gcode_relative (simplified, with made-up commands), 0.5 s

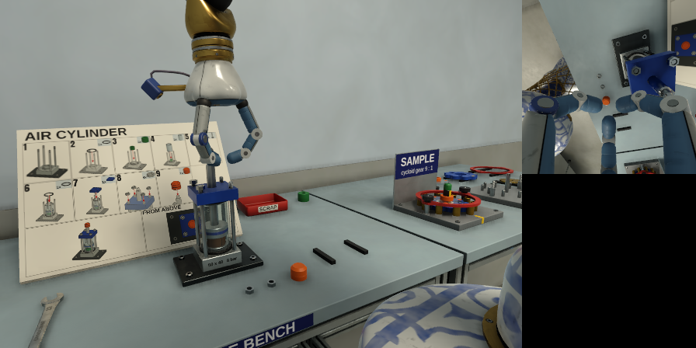R 443 163 1055, -1 0 -100, 65 -76 0, 19, tips 0 -18 132, 16 9 132, -15 9 133. Base. Camera 25 334 1126, 85 -49 -20, -51 -86 -4

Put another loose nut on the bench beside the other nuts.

G91 G1 X42.3 Y17.4 Z-28.0 A0.2 B-0.2 C-17.1 S19.5
